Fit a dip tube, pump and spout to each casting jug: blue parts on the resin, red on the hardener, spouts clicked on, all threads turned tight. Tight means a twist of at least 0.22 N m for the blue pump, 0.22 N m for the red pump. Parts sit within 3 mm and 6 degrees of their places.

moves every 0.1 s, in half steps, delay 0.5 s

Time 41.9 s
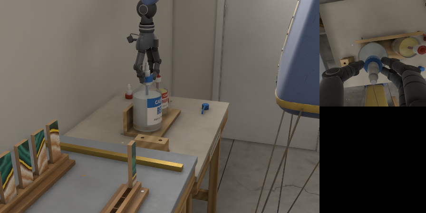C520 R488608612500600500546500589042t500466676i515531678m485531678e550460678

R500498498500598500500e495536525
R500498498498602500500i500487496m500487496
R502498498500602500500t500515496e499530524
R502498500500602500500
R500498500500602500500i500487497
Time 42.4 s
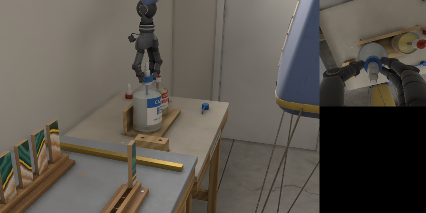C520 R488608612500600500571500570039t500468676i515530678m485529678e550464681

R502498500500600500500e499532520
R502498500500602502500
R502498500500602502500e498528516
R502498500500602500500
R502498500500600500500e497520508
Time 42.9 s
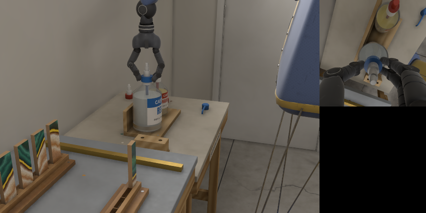C520 R487608612500600500600500495038t500468676i515529678m485529678e550471686

R502498500500594500500e501508504
R502498500500592500500
R504498499500594500500e500524512
R504498499500598500500
R504498499500600500500e498528512
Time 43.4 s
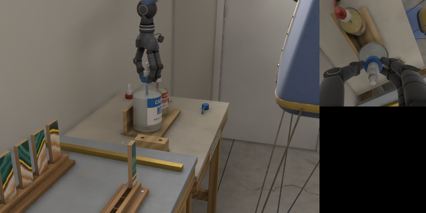C520 R488608612500600500548500412038t500469676i515529678m485529678e549479691

R504498497500602500500
R504498497500600500500e497526510
R504498497500600500500
R504498497500594502500e502492498
R504498497500586502500e501480490
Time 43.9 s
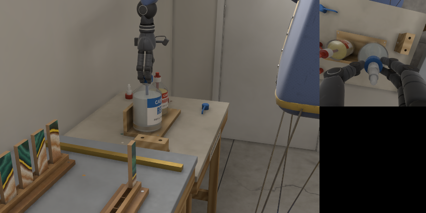C520 R488608612500600500473500404038t500469676i515530678m485530678e549483692

R504496497500558500500
R502498500500526500500
R502498500
hold
Rt500513496i500487496m500487497
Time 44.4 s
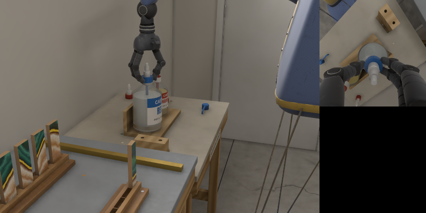C520 R488608612500600500405500468038t500469676i515530678m485530678e549485693

Rt500506499i500494499m500494499
Rt500499500i500501500m500501500
Rt500498500i500502500m500502500
Rt500497500i500503500m500503500
R502498498500474500500t500496500i500503500m500503500
R502498498502440500500t500496500i500505500m500504500
R502498498502416500500i500504499e501480490
R500496498502404500500t500498500i500502499
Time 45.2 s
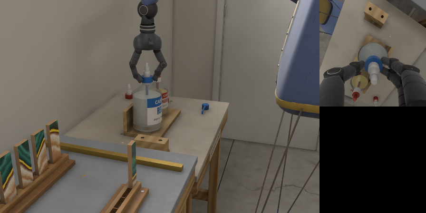C520 R488608612500600500401500487042t500468676i515532679m485532679e549485694

R500496498500402500500e502474488
R500498498500400498500t500499500
R500498498502400500500
R500496498502400500500e500476486
R500496498500402500500
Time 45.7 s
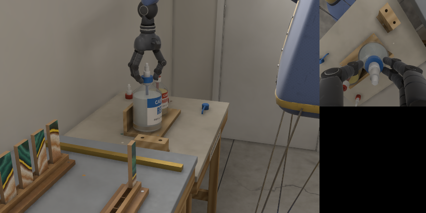C520 R488608612500600501421500438051t500463676i515537678m485536679e549482692

R500496498500402500500e502476486
R500498498502402500500
R499498496502400500500e499472480
R499498494500398500500
R499496496500396500500e501474482
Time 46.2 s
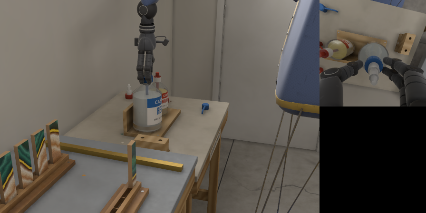C520 R488608612500600500500500400052t500462676i515537678m485536679e550475688

R499498496500396500500
R499496496502396500500e499472476
R501498496502398500500
R501496496500396500500e501470476
R503498495500396500500
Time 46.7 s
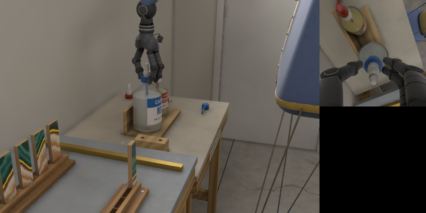C520 R488609612500600500573500432052t500462676i515537678m485536679e550469684

R501496496500396500500
R501498496500398500500e500474474
R501498496500396500500
R503496495502402500500t500505500i500495500m500494499e501492492
R504498497502408500500e497538535
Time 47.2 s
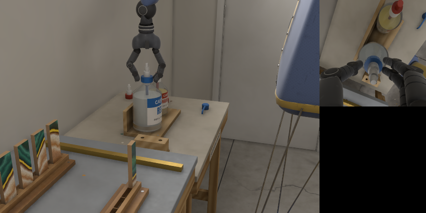C520 R487608612501600500598499520052t500462676i515537678m485536679e550461678

R502498498500432500500e497554551
R500500500500466500500t500505500i500496500m500495500
R502498498i500495500
Rt500500501m500500501
R501498496500518500500t500503499i500499499m500498499e497528523
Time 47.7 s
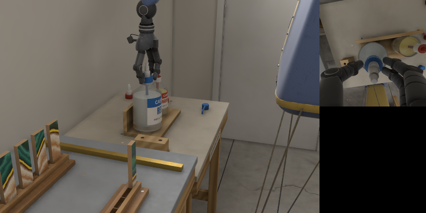C520 R488608611500600501536499593045t500466676i515534678m485533678e550456674

R502498498500550500500t500509497i500494498m500493498
R500500500500578500500t500515495i500489497m500488496
R500498498500592500500t500516495i500488497m500487497
R500498498500600502500
R500498500500602502500e499532522
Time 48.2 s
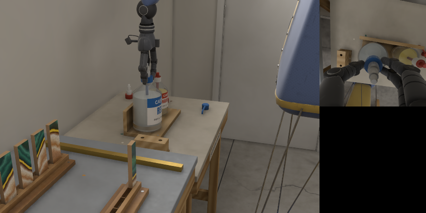C520 R488608611500600501526499597042t500467677i515532678m485531679e550462679

R502498500500602500500
R502498500500600500500
R502498500500602500500e499532520
R502498500500602500500
R502498500500602500500e499530518
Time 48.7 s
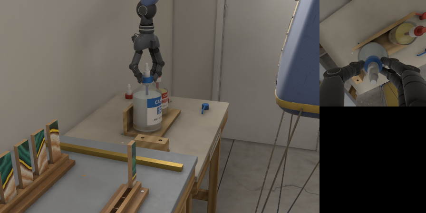C520 R487609611500600500584500555039t500469676i515530678m485529678e549469684

R502498500500598502500e500522514
R504498499500590502500e501508506
R504498499500594500500
R504498501500598500500e500522512
R504498501500600500500
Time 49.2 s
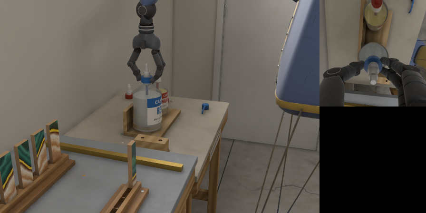C520 R487609612501600500594500466038t500469676i515530678m485529678e549477689

R504498499500602500500e497526510
R506498499500604500500
R506498499500600500500
R506498497500602500500e497528510
R506498497500600500500
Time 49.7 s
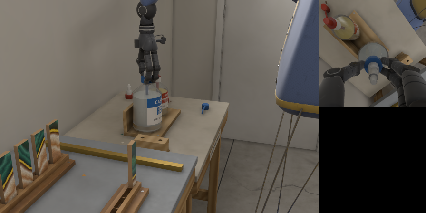C520 R488609612500600500535500406038t500469676i515530678m485529678e549481692

R506498497500596500500e498508500
R504498497500588500500e499484490
R504496497500572500500
R502496498500542500500m500485496
hold
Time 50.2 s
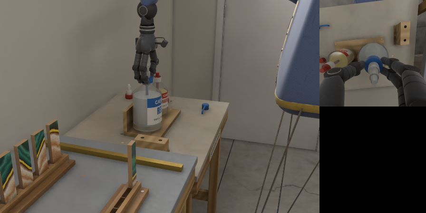C520 R488609612500600500439500421038t500470676i515531678m485530678e549489695

R500498502
hold
R500498502502508500500t500516495i500489497m500481494
R500498502502522500500t500517495i500488497m500480494e501482494
R500498502500536500500e502468488
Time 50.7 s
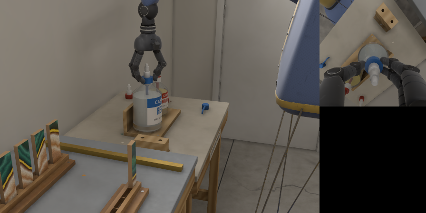C520 R489609611500600500408500461038t500470676i515529678m485532679e549488695

R500496502500542500500
R501498504500538500500t500517494
R501498506500524500500
hold
R501498506502506500500
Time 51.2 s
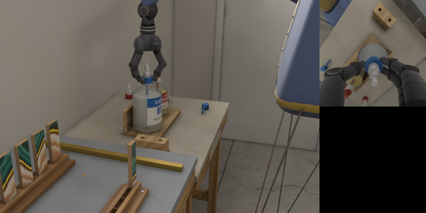C520 R489609611500600500405500469037t500470676i515528677m485532678e549486694

hold
Rt500511497i500493498m500487497
Rt500503499i500498499m500497499e502496500
R501498506502508500500t500499500i500501500m500501500
Rt500498500i500503500m500502500
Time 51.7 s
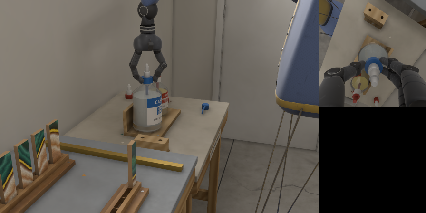C520 R488609611500600499401500488037t500470676i515527677m485532678e549485693

Rt500497500i500502500m500503500
R502498500t500495500i500504500m500505500
R502498498500500500500t500494500i500505500m500503500
Ri500505500
hold
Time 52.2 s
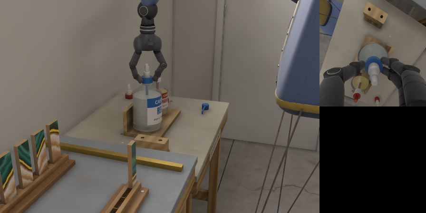C520 R488609611500600500400500490041t500469676i515530678m485533679e549484693

Ri500501500
R502496498t500498500i500501500m500502499
R502482498
R501462496
R501438496
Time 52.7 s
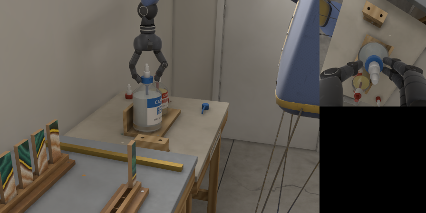C520 R488609612500600500400500491053t500462676i515538678m485537679e549484693

R502418498e520454497
R494404501500490500500e525442494
R485398508500478500500e527438490
R469410523502472500500e527424478
R453426537502470500500e524426472
R441454555500466500500e515454480
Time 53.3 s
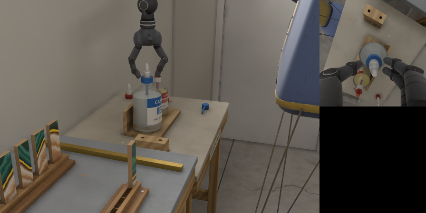C520 R488602612500600500400500491056t500460676i515538678m485539678e551480693

R435482570500462500500
R437506584502458500500
R444528589502454500500
R454542587502452500500
R462550586502452502500
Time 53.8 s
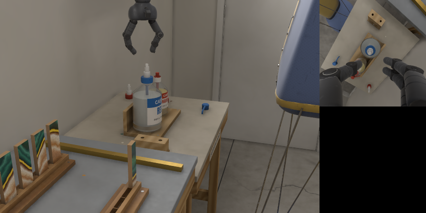C520 R481578618500600500405500470056t500460676i515538678m485539678e559460688

R468554583502452502500
R471560583502450502500
R474562585500448502500e491546521
R478564584500448502500e492560531
R482566585502448502500e493572537
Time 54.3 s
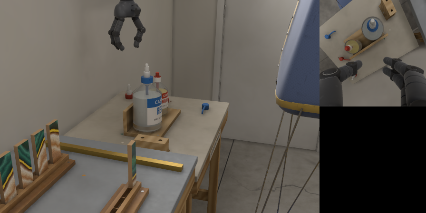C520 R466582638501600500421501438056t500460676i515538678m485539678e558462689

R484566585502448502500e494582539
R488564583502450502500e495574533
R492566586502450502500e499574533
R494562584502452502500e500564526
R498564587502454502500e502574530
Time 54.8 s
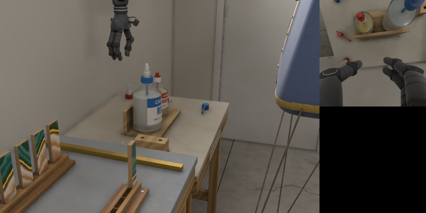C520 R458600663501600499461500408056t500460676i515538678m485539678e556476696

R505558588502456502500e504562526
R513558589502458500500e507554523
R517554589502460502500e514556528
R524554585502464502500e516554528
R527552573502470502500e518554528
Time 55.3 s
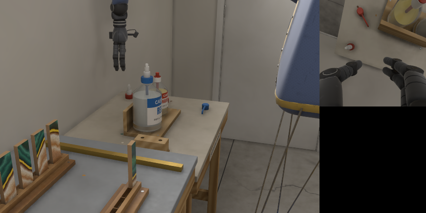C520 R454618687500600500505499400056t500460676i515538678m485539678e556493705

R524548553502478500500e513558522
R516544530500486500500e504548512
R507538509
R502522498502498502500
hold
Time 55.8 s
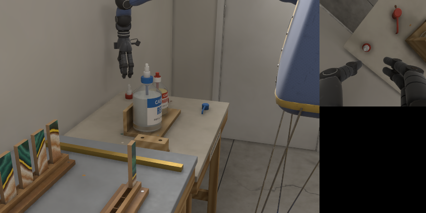C520 R457632708500600500538500407056t500460676i515538678m485539678e560504711

R502496498
R502496500500500500500
hold
hold
R501508496
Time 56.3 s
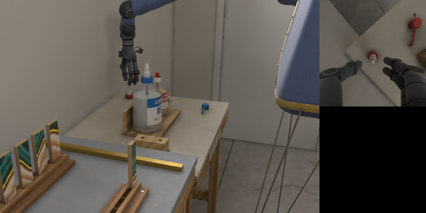C520 R460644716500600500549500413056t500460676i515538678m485539678e562512715

R502526498t500501500i500498500m500499500
R502542498t500502500m500498500
R500552500t500500501i500499500m500500501
R500554498500502500500t500503500i500497500m500497500
R502554498t500501500i500499500m500499500
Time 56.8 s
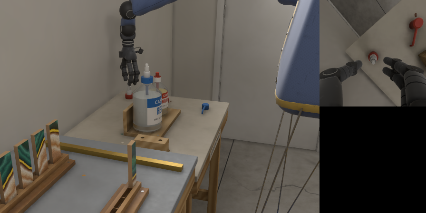C520 R461644716500600500549500413056t500460676i515538678m485539678e562513715

R502544498
R504534499t500501500i500498500m500498500
R502516498t500505500i500495500m500495500
hold
Rt500505500i500495500m500495500
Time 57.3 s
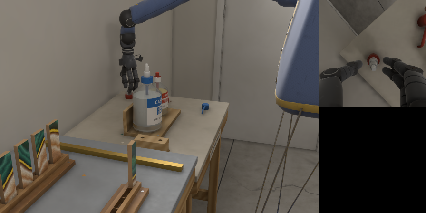C520 R460655716500600500548500412054t500461677i515536678m485538678e560520713

Rt500505500i500495500m500495500
Rt500505500i500495500m500495500
Rt500505500i500495500m500495500
Rt500501500i500495500m500495500
Rt500501500i500499500m500499500
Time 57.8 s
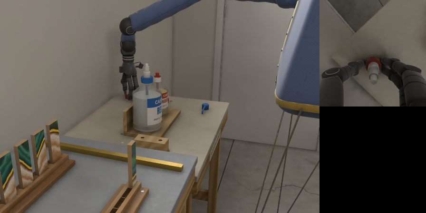C520 R461663716500600500548500412044t500466676i515532678m485533678e559525713

Rt500508497i500495498m500495498
Rt500515495i500490497m500491497
Rt500519494i500487496m500488496
Rt500517494i500487496
Ri500486496m500487497
Rm500487496
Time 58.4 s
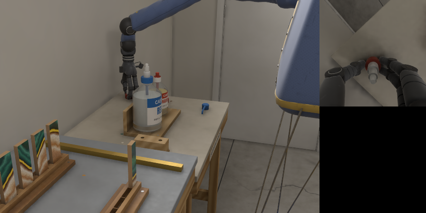C520 R461663716500600500548500412034t500470677i515526678m485527678e559525713

Rt500516495
hold
R502494500
hold
R502496498
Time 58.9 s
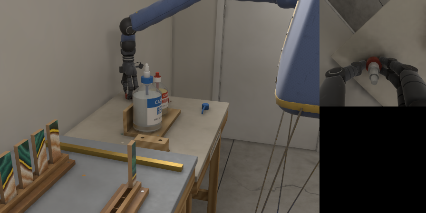C520 R461663716500600500548500412031t500473676i515526678m485527678e559525713

hold
R502490498
R502472498
R503454493500496500500
R508440485500482500500e504462501
R516432469500466500500e508452503
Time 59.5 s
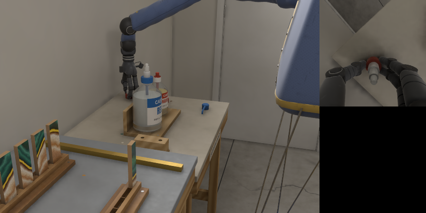C520 R461663716500600500548500412031t500473676i515526678m485526678e559525713

R525426452500448498500e520458511
R533420437500432498500e524454513
R536416430500420498500
R540418426500412498500
R540422424500408498500e519452503
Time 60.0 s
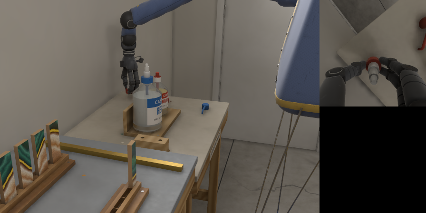C520 R462652714500600500558500419031t500473676i515526678m485526678e562516715

R542424423500402498500e523454505
R542428423500402498500e516450498
R542430423499402496500e510438488
R543430419499402496500
R544430415499402496500
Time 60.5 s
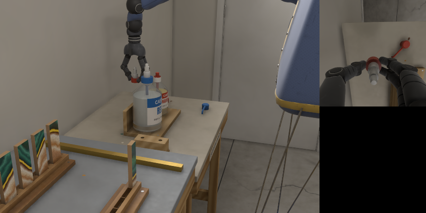C520 R472632696500600501598500478031t500473676i515525678m485526678e570500718

R544434415500406498500
R544440415498412498500e509442480
R546446415497420496500
R543456419499432496500
R536476430500448498500
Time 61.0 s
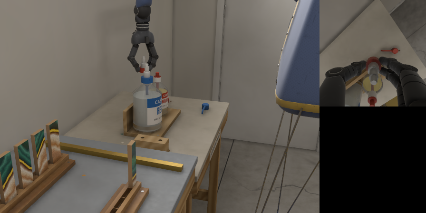C520 R482616678500600501583499556031t500473676i515525678m485526678e574487717

R527498448498462498500
R516518469498476498500
R508524485498488498500
R503516493
hold
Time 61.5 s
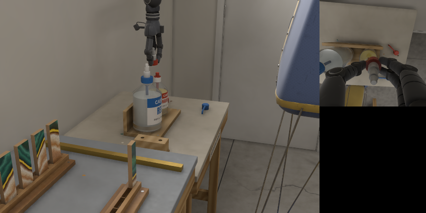C520 R494602658501600501526499597031t500473676i515525678m485526678e577471712

hold
R503502495500490500500
R504510497500478500500
R506514497502472500500e495520507
R506514497502474500500e496534515
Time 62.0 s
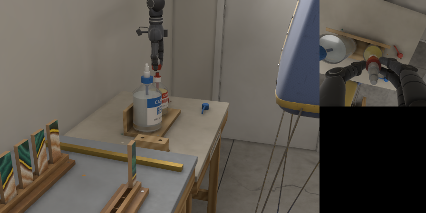C520 R497606652502600500510500599031t500473676i515525678m485526678e575472711

R504520497500484500500e496536515
R502524498500492500500
R502522498
R502514498
R502510498
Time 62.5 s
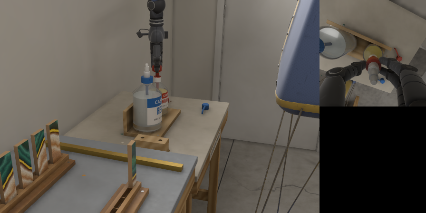C520 R498609652502600501495499600031t500473676i515525678m485526678e574473711

R502508498
R502504498
hold
R501498496
hold
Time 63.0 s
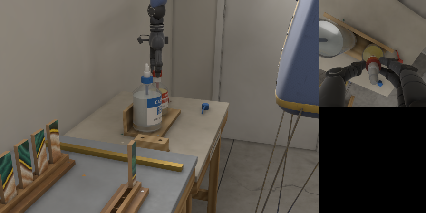C520 R498615652502600501489499599031t500473676i515525678m485526678e572479712

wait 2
R500500498
R500504498
R501504496
R501502496500506500500
R499500496500534502500
R500500498500566502500
